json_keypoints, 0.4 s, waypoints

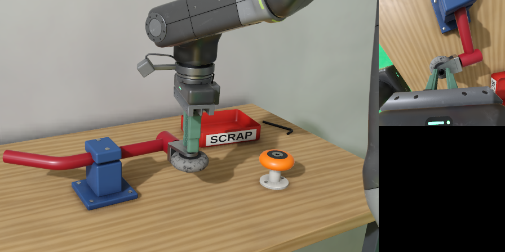R 503 110 116, 0 0 -100, 98 -21 0, 19. Base. Camera -215 488 476, 82 -43 -37, -45 -89 4
{"arm": {"points": [503.0, 109.7, 236.0, 483.7, 114.0, 116.0, 522.2, 106.0, 116.0]}, "base": [0.0, 0.0, 0.000]}

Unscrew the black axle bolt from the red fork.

{"arm": {"points": [502.2, 110.5, 236.0, 494.5, 128.6, 116.0, 510.1, 92.5, 116.0]}, "base": [0.0, 0.1, 0.000]}
